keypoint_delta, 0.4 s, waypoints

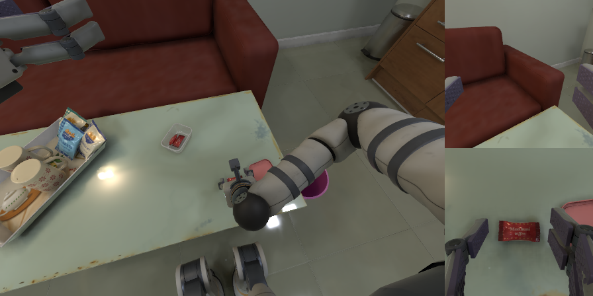R 41 525 186, -6 82 57, 97 -10 24, 71. L -227 106 271, 31 7 95, 95 -2 -31, 120. Camera 562, 0 87 50, 100 0 0

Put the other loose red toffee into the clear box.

R503515501498499499498499501 L500500500
